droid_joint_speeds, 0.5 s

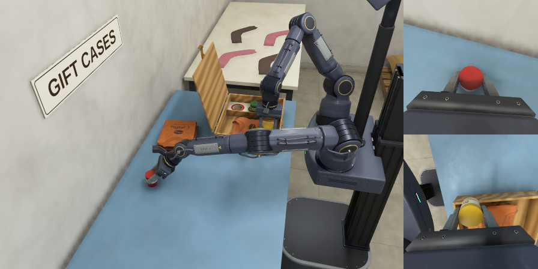R joints -24 40 23 106 -35 57 -22, 357 38 144, 0 1 -100, 100 0 0, 49. L joints 20 77 28 35 -71 30 -151, 821 355 44, 69 15 -70, 21 -98 0, 49. Torso joints 511. Base. Camera 276 1348 1113, 23 -76 -61, -97 -26 -5

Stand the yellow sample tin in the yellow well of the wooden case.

[0.35, -0.31, -0.03, 0.29, 0.01, -0.10, -0.32, 0.59, 0.00, 0.00, 0.00, 0.00, 0.00, 0.00, 0.00, 0.59, 0.000, 0.000, 0.000, 0.000]
